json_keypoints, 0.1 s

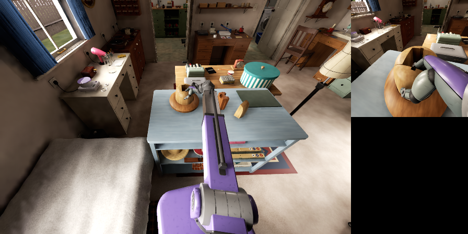R 791 -82 112, 0 63 -78, 99 -11 -9, 36, tips 16 20 122, 21 71 123, 4 72 123, -12 71 119, -27 70 108. Base. Head -12 49. Camera 30 149 755, 65 -13 -75, -20 -98 0
{"arm": {"points": [790.7, -158.1, 204.7, 763.4, -79.2, 114.1, 819.0, -85.5, 109.2], "thumb": [15.7, 20.1, 121.7], "index": [21.2, 71.2, 123.0], "middle": [3.6, 71.5, 122.6], "ring": [-12.0, 71.2, 119.4], "little": [-27.4, 69.8, 107.8]}, "base": [0.0, 0.0, 0.000], "head": [-0.201, 0.849]}

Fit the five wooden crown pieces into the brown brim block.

{"arm": {"points": [790.8, -158.1, 204.7, 763.1, -79.2, 114.1, 819.3, -85.6, 109.2], "thumb": [15.7, 19.3, 121.7], "index": [21.1, 72.1, 122.9], "middle": [3.7, 72.4, 122.6], "ring": [-12.2, 72.2, 119.4], "little": [-27.4, 70.9, 107.8]}, "base": [0.2, 0.2, 0.000]}
